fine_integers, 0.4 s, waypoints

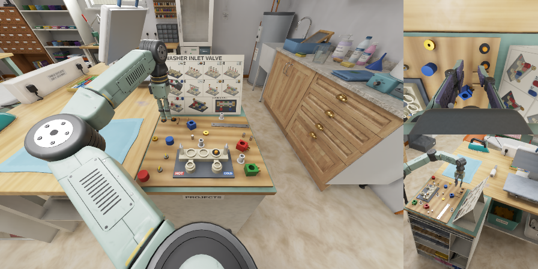R 762 159 84, -1 -1 -100, 100 0 -1, 30. Base. Head 0 43. Camera 239 0 435, 73 0 -68, 0 -100 0
76159,15933,8408,-22182,-22211,231,3027,0,0,0,-24,7500

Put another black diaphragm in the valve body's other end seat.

79709,19534,5472,-22207,-22215,14,3027,2,7,0,-35,7497
